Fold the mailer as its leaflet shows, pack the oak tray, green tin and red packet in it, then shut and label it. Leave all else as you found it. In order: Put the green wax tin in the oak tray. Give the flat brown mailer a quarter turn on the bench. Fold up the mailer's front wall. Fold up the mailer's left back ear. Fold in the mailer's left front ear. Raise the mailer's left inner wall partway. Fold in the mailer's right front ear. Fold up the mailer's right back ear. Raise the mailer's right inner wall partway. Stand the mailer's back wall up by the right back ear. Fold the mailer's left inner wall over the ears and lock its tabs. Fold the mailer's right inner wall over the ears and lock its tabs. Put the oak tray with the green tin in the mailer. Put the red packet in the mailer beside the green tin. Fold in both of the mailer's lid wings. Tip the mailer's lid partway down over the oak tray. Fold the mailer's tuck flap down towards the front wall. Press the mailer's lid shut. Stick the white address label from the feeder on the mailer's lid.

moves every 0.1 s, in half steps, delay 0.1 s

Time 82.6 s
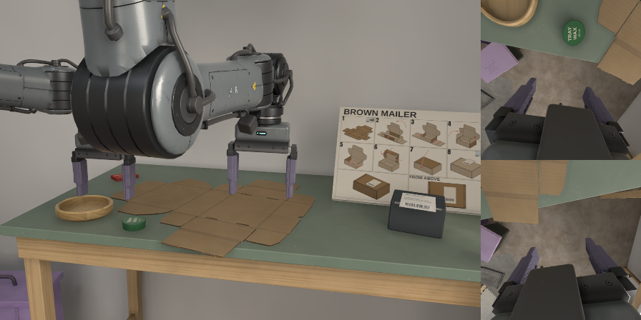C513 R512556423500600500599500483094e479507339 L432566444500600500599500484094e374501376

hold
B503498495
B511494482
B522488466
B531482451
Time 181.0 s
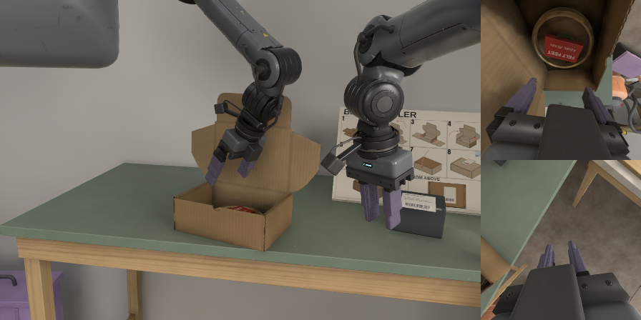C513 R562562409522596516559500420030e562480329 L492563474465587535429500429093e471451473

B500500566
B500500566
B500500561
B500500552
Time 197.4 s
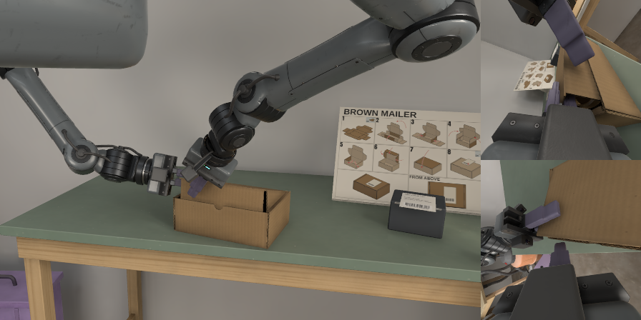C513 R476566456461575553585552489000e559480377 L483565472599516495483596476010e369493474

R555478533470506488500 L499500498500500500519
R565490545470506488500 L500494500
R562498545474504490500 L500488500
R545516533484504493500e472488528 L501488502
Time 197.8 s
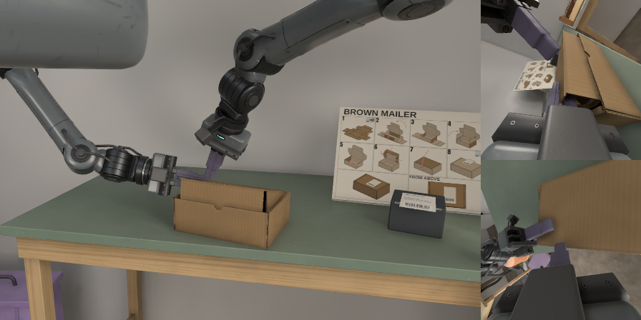C513 R487557460471589535588539474000e555468385 L483565472599516495483596476010e369493474

R522530518492502496500e481502515
R511526504 L497500500
R506512501 L491500502
L478498508
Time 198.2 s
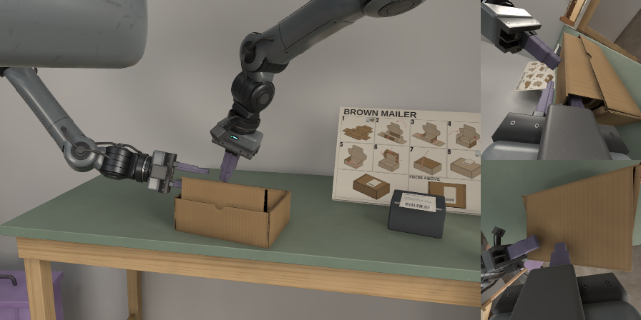C513 R493561465474592528589534470000e550467389 L483564472599516495483596476029e368492474

R499504498 L463500515
R497508497 L444500523
R499514496 L435498527
R496522493 L455500518
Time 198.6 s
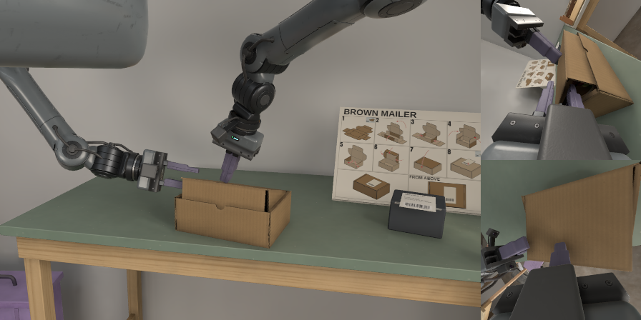C513 R494561465474593528589534470000e550468389 L475564475599516495483596476029e363490473

R496524493 L487500506
R496526493
R496526493
R496524493
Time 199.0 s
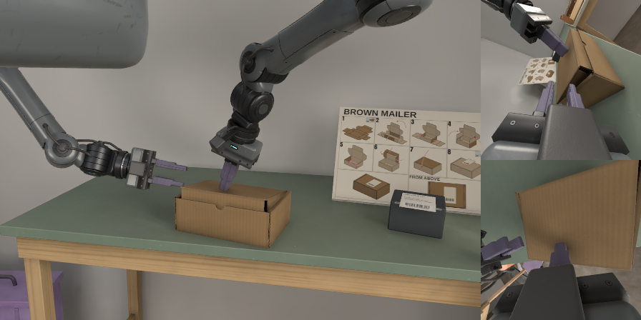C513 R493566464475592528589534470000e550471389 L469564478599516495484596476029e360488472

R498522494
R497518497
R496516495
hold
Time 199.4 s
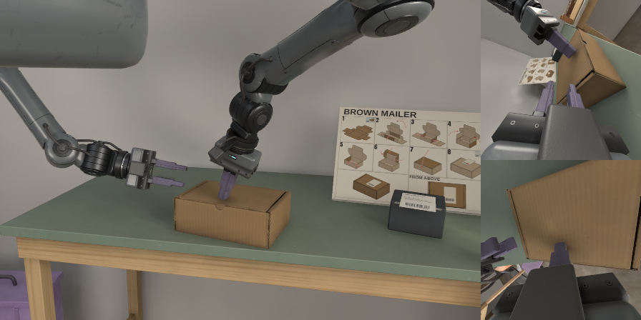C513 R493571463475593528589534470000e550474388 L469564478599516495483596476029e360488472

hold
hold
R499490498 L499484498500506513506
R506480495500496497528e504476502 L499466498501512527500
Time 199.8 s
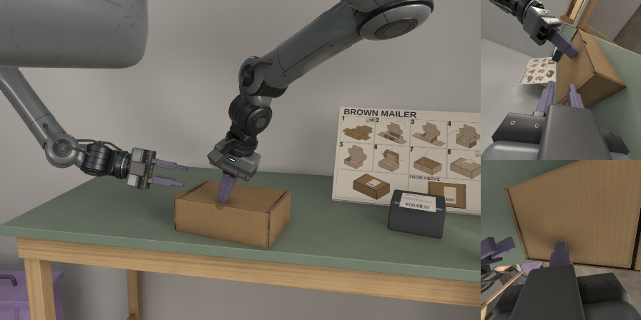C513 R492572462475593528589534470000e550475388 L469564478599516495483596476029e360488472

R538482487500474484500 L498460501502514532500
R573490472497450471500 L502464496502514532500
R586492463501440466500 L512470496505514532500
R587492465505438465500e516442487 L518478500505514532500
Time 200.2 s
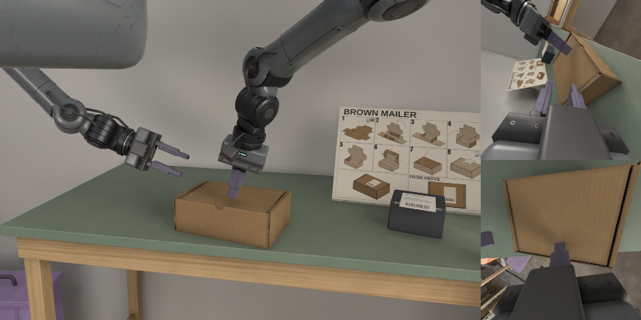C513 R500569458480595523597523489000e551467388 L469556477592537487461590480035e353475472

R589494466509438464500e517442483 L524488501505512532500
R588492469513438466500e532464466 L528494500508512532500e540478524
R586492469517438470500e553494441 L533500502508514532500e550486526
R583492469520438471500e562506424 L535504502507514531500e566482531
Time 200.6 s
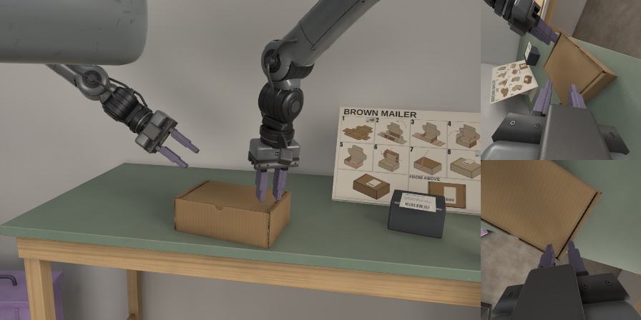C513 R517567452494597523595499531028e556456383 L473553477581556481442580488035e358467476

R584490473525438474500e565512409 L542504504510514531500
R581492473528438477500e565520390 L543506506510514531500
R579494474530438480500e557522384 L542506504511512530500
R579494480535440482500 L541504506511512530500
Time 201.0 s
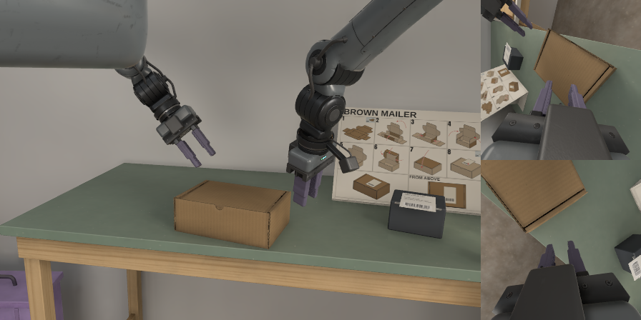C513 R539565445499591541563469571028e571459363 L483554478560577478422562502035e376463482

R585500493540462480500e532552381 L539504507512512531500
R595506505549488475500e520576388 L542504507514512530500
R604516513554508469500 L539504507514514530500
R610516521557520466500 L539502507516514529500
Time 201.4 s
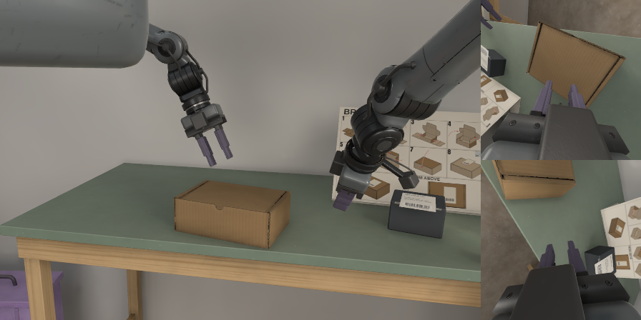C513 R558565443498575566535438571028e578469338 L492555479539590481411542515035e398456485

R611518523558524463500 L540502508517512527500
R609518520557526462500 L540502508514512527500
R595516518552524460500 L539500510516512526500
R578510519548522461500 L536500509516512523500
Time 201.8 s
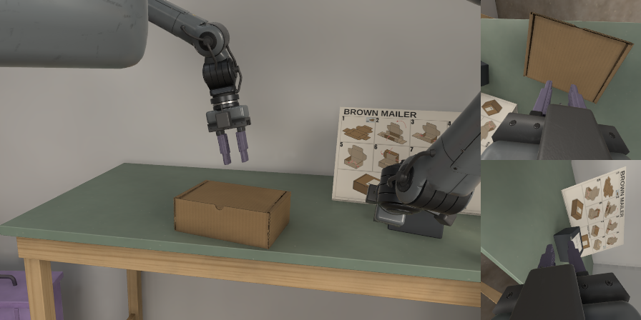C513 R583569447527538588521408533028e574487334 L501555481517598489406520528035e423452480

R556518519536516471500 L531502506514510520500
R540528521517508486500 L525500505511508517500
R522522518507504496500 L515498503508504509500
R508508509503502500500
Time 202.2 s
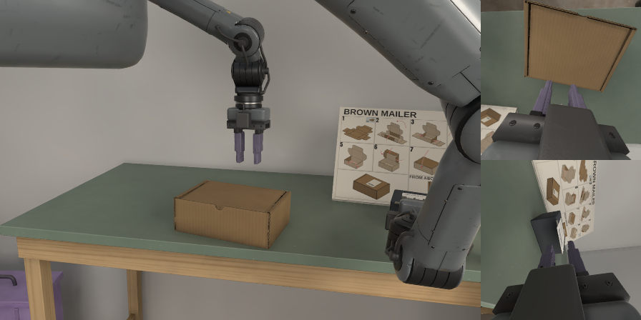C513 R596572450542509590503400508028e563507344 L507555483503600498407503536035e442451471

hold
hold
R500500503
hold
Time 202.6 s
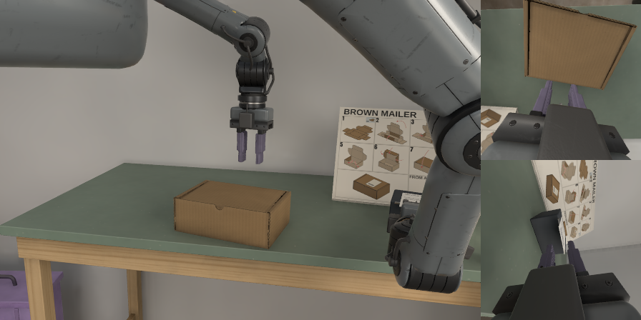C513 R598574451543507590503400506028e561509346 L509555483500600500407500537035e443451470

R502500506
R514502520
R521502535
R520502538
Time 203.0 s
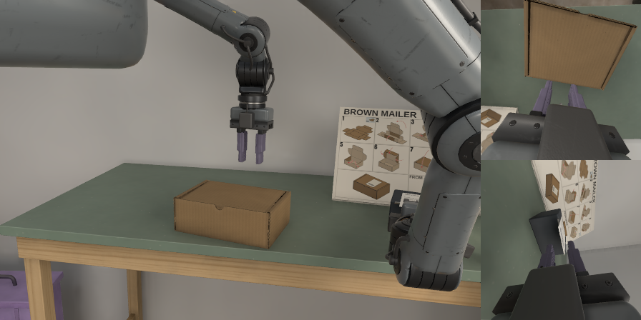C513 R600574453543507590503400506028e560510347 L509555483500600500407500537035e443451470

R517502530500500500472
R511502520
R506500511
hold
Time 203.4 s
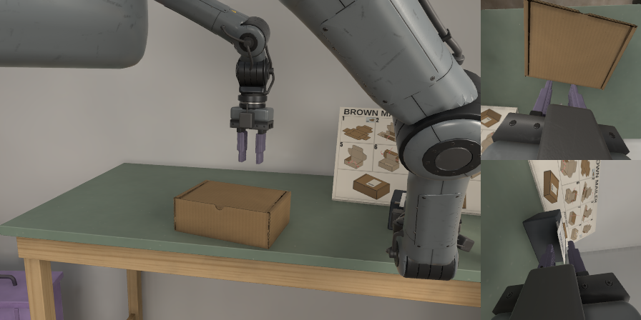C513 R603575460543507590503400506028e555513353 L509555483500600500407500537035e443451470

hold
hold
hold
R501500502
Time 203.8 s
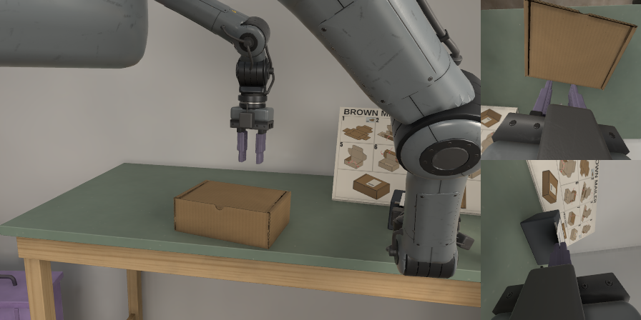C513 R604574461543506590503400505000e555513354 L509555483500600500407500537035e443451470

R500494500
R496482493
R492470484
R480448470
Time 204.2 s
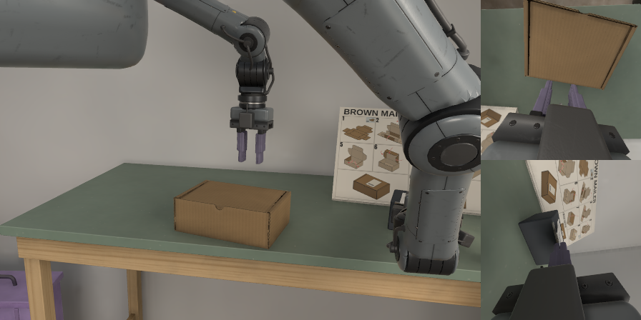C513 R603572461543507590503400506000e558511352 L509555483500600500407500537035e443451470

R466428468500498500500
R438444481
R408472495500498500500e513482487
R393492505e498502507
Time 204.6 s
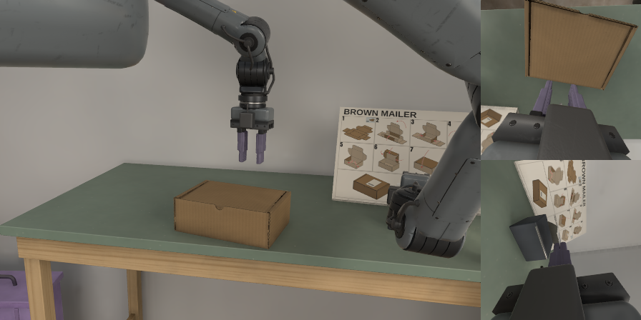C513 R595560454543507590503400507000e568500341 L509555483500600500407500537035e443451470

R397498509500498500500e489514514
R397502509e482522520
R397502509502498499500e477526526
R394502509e474530529
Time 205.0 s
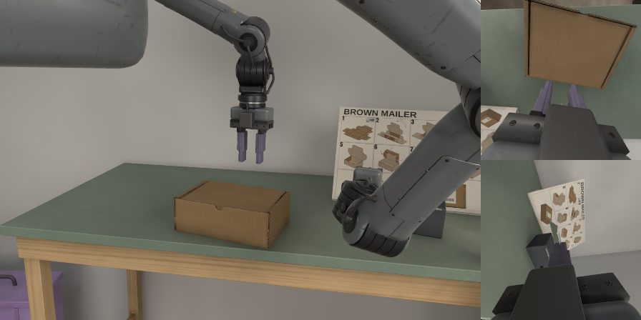C513 R572559456542508591503400507000e566502344 L509555483500600500407500537035e443450470

R395502508500498500500e470530530
R397502509e465536526
R397500509500498500500e457548517
R394502509e449558508
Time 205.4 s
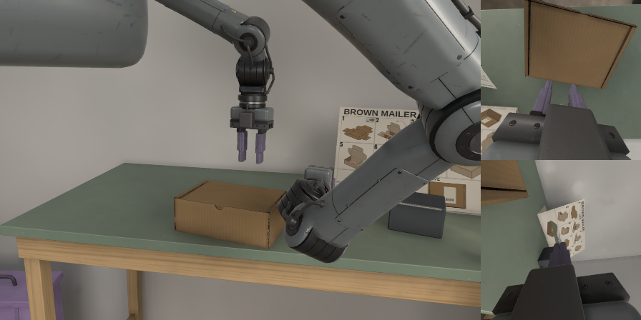C513 R551559457540508591503400507000e559509350 L509555483500600500407500537035e443450470

R395502508503498500500e441560507
R397502509503498500500e434562502
R397500509500498500500e427564493
R395500508500498500500e417564487
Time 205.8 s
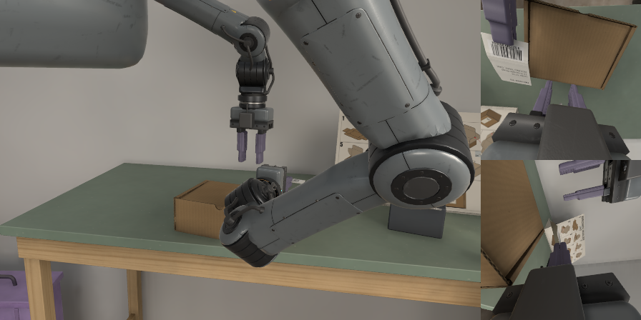C513 R525559460539507592503400506000e547522352 L509555483500600500407500537035e443451470

R400502507e412560487
R420502506e423546488
R443500505500498500500e444528491
R471498503e472512494
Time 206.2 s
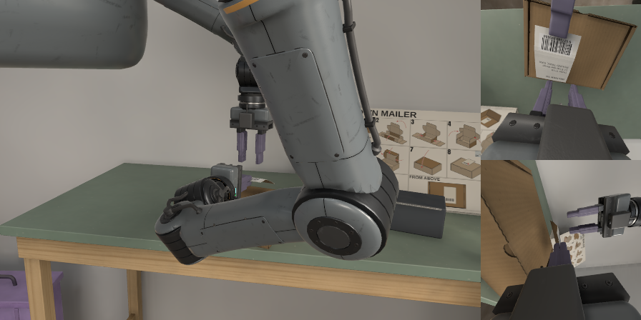C513 R504560461538507592503400507000e528535349 L508555483500600500407500537035e443451470

R493500501
hold
hold
R500518500 L495526491
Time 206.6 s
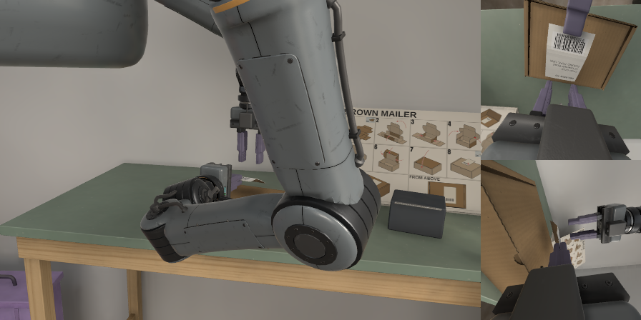C513 R500560462538507592503400507000e525537348 L509555483500600500407500537035e443450470

R500534500 L493554482500502500500
R496534493491500502500 L493568485
R497526490482500507500 L498564494e506550498
R498520491479500509500 L500546497e502542499
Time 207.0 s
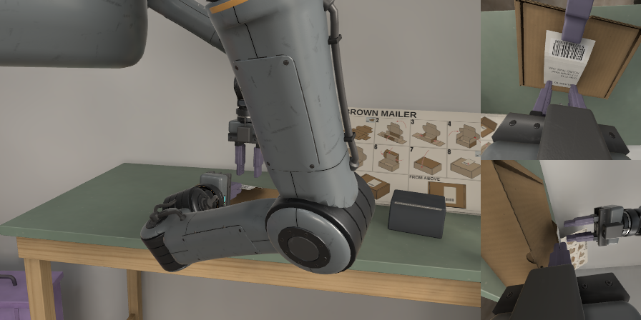C513 R500565461537510592503400509000e523537348 L507565480500600500407500538035e444457470

R496516493481500508500 L499528498e503524500
R496510495488500504500 L500516503
R499502498496500501512 L500514500
R502500499
